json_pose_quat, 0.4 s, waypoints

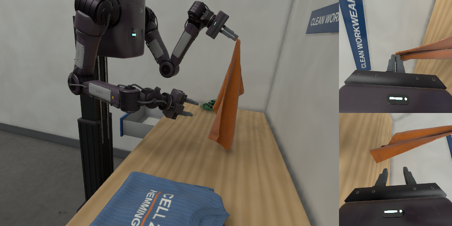R 438 -102 1085, 67 67 -31, 34 9 94, 44. L 563 107 1377, 88 0 -47, -47 -1 -88, 3. Base. Camera 554 -921 1372, -24 90 -36, 96 28 7
{"right": {"position": [0.438, -0.102, 1.085], "rotation": [0.176, 0.376, 0.717, 0.560], "gripper": 0.044}, "left": {"position": [0.563, 0.107, 1.377], "rotation": [0.361, -0.608, 0.604, -0.366], "gripper": 0.003}, "base": [0.000, 0.000, 0.000]}

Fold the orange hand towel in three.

{"right": {"rotation": [0.178, 0.374, 0.718, 0.559]}, "left": {"position": [0.563, 0.108, 1.377], "rotation": [0.363, -0.610, 0.602, -0.366], "gripper": 0.000}}
